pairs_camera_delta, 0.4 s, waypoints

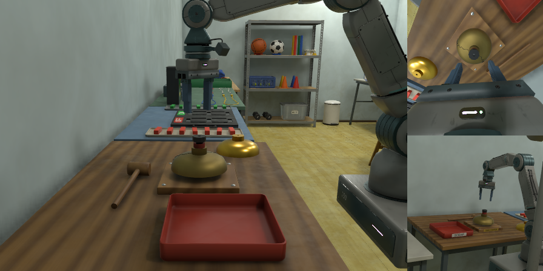R -15 -74 904, -1 97 23, -68 16 -71, 61. Camera 338, 0 -97 -23

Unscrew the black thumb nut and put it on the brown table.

position x=+0 y=+10 z=+3 rotation rx=-0.4 ry=+2.1 rz=+1.1
